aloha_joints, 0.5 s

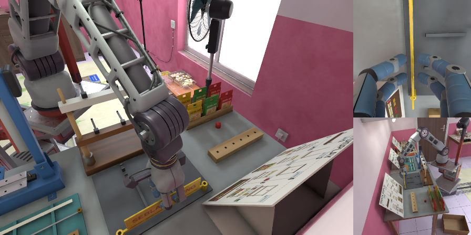R joints 22 41 94 0 44 -162, 842 -223 94, 1 0 -100, -77 64 -1, 16, tips 18 -16 147, 18 16 146, -18 16 147, -18 -16 147. Torso joints 415. Base. Camera 946 -460 572, -24 73 -64, 95 32 1
[0.378, 0.723, 1.643, -0.001, 0.765, -2.829, 0.13, 0.018, -0.016, 0.147, 0.018, 0.016, 0.146, -0.018, 0.016, 0.147, -0.018, -0.016, 0.147, 0.415, 0.000, 0.000, 0.000]

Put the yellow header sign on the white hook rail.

[0.378, 0.755, 1.649, -0.001, 0.725, -2.829, 0.13, 0.018, -0.016, 0.146, 0.018, 0.017, 0.146, -0.018, 0.016, 0.146, -0.018, -0.016, 0.146, 0.415, 0.000, 0.000, 0.000]
